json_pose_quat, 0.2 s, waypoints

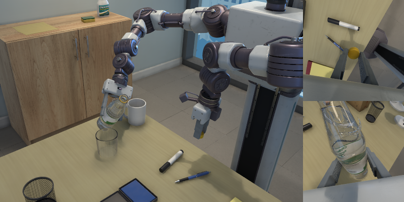R 532 -313 852, 62 45 -64, 78 -48 42, 61. L 377 -11 870, 0 -11 -99, -98 -18 2, 30. Camera 1041 454 1458, -59 -63 -50, -74 67 3
{"right": {"position": [0.532, -0.313, 0.852], "rotation": [0.012, -0.747, -0.512, -0.424], "gripper": 0.061}, "left": {"position": [0.377, -0.011, 0.870], "rotation": [0.044, 0.768, -0.638, 0.035], "gripper": 0.030}}

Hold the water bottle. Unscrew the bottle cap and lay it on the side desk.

{"right": {"position": [0.567, -0.350, 0.851], "rotation": [-0.026, -0.753, -0.514, -0.409], "gripper": 0.055}, "left": {"position": [0.391, -0.012, 0.812], "rotation": [0.023, 0.731, -0.681, 0.019], "gripper": 0.020}}
